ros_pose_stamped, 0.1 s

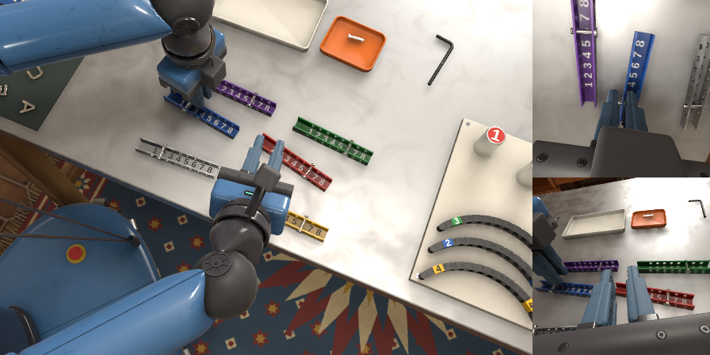R 492 -44 97, 60 69 -41, 76 -66 -1, 17. L 449 107 39, 0 0 -100, -86 -51 0, 10. Camera 346 -296 792, 17 29 -94, 90 -44 3
right_pose: {position: {x: 0.4919, y: -0.0440, z: 0.0972}, orientation: {x: -0.764, y: -0.345, z: -0.494, w: 0.230}}
right_gripper: {position: 0.0171}
left_pose: {position: {x: 0.4492, y: 0.1070, z: 0.0390}, orientation: {x: 0.869, y: -0.495, z: 0.000, w: 0.002}}
left_gripper: {position: 0.0097}

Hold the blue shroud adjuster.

right_pose: {position: {x: 0.4912, y: -0.0437, z: 0.0976}, orientation: {x: -0.764, y: -0.345, z: -0.494, w: 0.230}}
left_pose: {position: {x: 0.4505, y: 0.1036, z: 0.0361}, orientation: {x: 0.871, y: -0.491, z: -0.003, w: -0.002}}
left_gripper: {position: 0.0099}
